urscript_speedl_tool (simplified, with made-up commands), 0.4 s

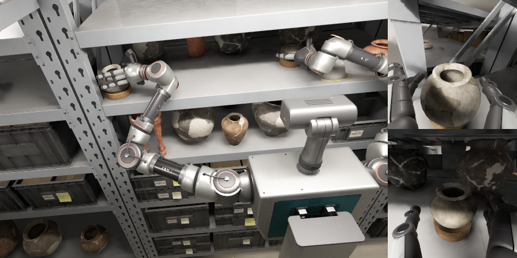R 424 496 1124, -14 19 97, 98 -9 16, 126, tips 0 -74 145, 23 72 147, 0 74 147, -23 72 147. L -367 456 969, -89 12 43, 44 0 90, 111, tips 0 65 145, 23 -97 134, 0 -64 147, -23 -97 134. Base. Camera 2118, -5 63 77, 100 8 0

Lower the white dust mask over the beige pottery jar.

right: speedl(in_tool([-0.001, -0.019, -0.221, 0.01, -0.01, -0.03]), a=5)
right: rq_move(0)
right: set_thumb([0.000, 0.000, 0.000])
right: set_index([0.000, 0.000, 0.000])
right: set_middle([0.000, 0.000, 0.000])
right: set_ring([0.000, 0.000, 0.000])
left: speedl(in_tool([0.000, 0.012, -0.153, -0.27, 0.01, 0.03]), a=5)
left: rq_move(28)
left: set_thumb([0.000, -0.002, 0.000])
left: set_index([0.000, -0.002, -0.002])
left: set_middle([0.000, 0.000, 0.000])
left: set_ring([0.000, -0.002, -0.002])
set_base([0.000, 0.000, 0.000])
